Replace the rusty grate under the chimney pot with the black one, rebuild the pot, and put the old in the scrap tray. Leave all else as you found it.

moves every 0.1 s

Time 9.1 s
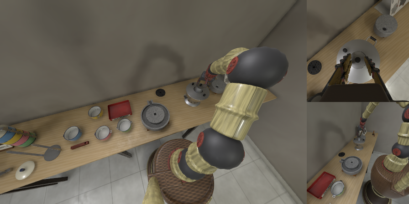C558 R613668401516592537592500461046e569543297 E491557

R499497498
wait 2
R499498499500500500460
R499498499500500500460
R499498499500500500460
hold
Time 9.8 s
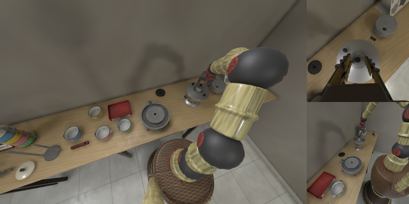C558 R613668401516592536592500461046e569543297 E491557

hold
R499498498500500500460
R499498498500500500464
hold
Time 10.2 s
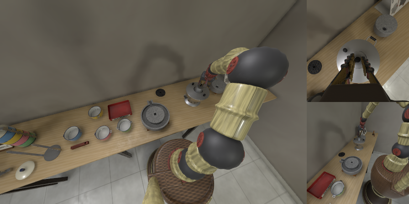C558 R613668401516592536592500461019e569543297 E491557

hold
hold
hold
hold
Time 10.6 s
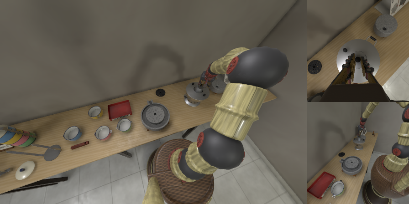C558 R613668401516592536592500461018e569543297 E491557

hold
hold
R499485498
R498473494
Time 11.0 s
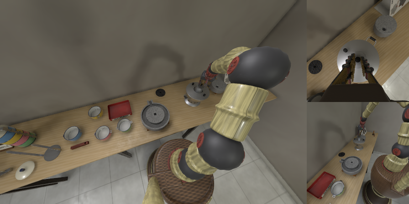C558 R613667400516592536592500461018e569542296 E491557

R496468482501501500500
R493474469
R490484456500501500500
R488495448499502500500
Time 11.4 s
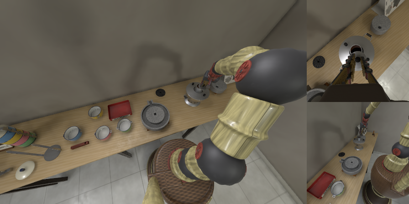C558 R610656389516591537592500460018e564536283 E491557

R488502447499503500500
R489505450
R490514456499502500500
R492526463499502500500
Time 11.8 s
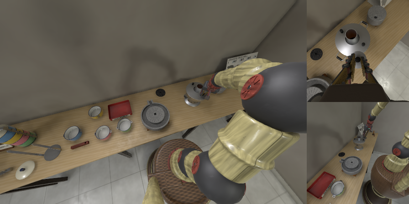C558 R605661367518591537590500456018e558532269 E491557

R494539472499502500500
R496548480
R497553486
R498554488
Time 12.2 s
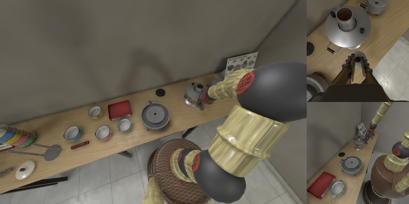C558 R603683359518592535589500455018e561536275 E491557

R499553491500501500500
R499553493
R499552495
R499550496
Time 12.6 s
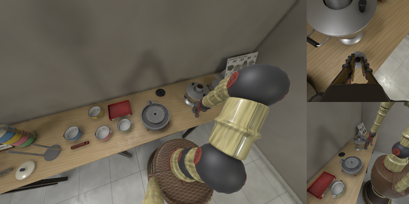C558 R603706357518592535589500454018e568548288 E491557

R499544497
R500537498
R500527499
R500518499
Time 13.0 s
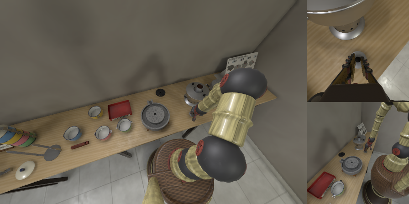C558 R603721356518592535589500454018e573559299 E491557

R500508499
Re479526456
Re478524454
Re478523454
Re478523454
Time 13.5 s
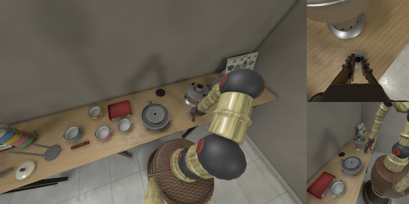C558 R603723356518592535589500454018e574561300 E491557

Re478523454
Re478523454
Re478523454
Re478523454
Re478523454
Re479523455
R500498499e479523455
Re479523455
Re479523455
Re479523455
Re479523455
Re479523455
Re479523455
hold
hold
R500498499501500500520
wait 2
